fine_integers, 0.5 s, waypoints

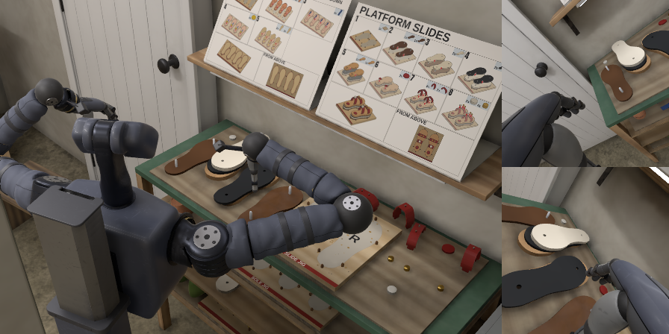R 474 -161 925, 10 3 -99, 96 26 10, 96, tips 15 -12 123, 21 106 124, 4 106 125, -13 107 122, -28 104 102. L 373 295 1014, 10 -3 -99, -96 25 -11, 96, tips 15 12 123, 21 -106 124, 4 -106 125, -12 -107 122, -28 -104 102. Base. Camera -818 -741 1991, 73 34 -59, 41 -91 -1
47449,-16074,92488,18637,24477,1288,9600,1498,-1208,12305,2111,10570,12422,395,10638,12530,-1254,10676,12160,-2815,10441,10220,37322,29533,101423,-18754,24352,-1289,9600,1511,1203,12308,2107,-10567,12423,401,-10621,12530,-1250,-10690,12154,-2810,-10438,10221,0,0,0

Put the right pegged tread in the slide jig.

47399,-16311,92484,18743,24394,1279,9600,1492,-1200,12307,2112,10562,12425,393,10631,12533,-1256,10666,12164,-2816,10434,10224,37428,29370,101411,-18753,24352,-1263,9600,1512,1203,12308,2107,-10567,12423,401,-10620,12530,-1250,-10690,12154,-2810,-10438,10221,-194,-2,293
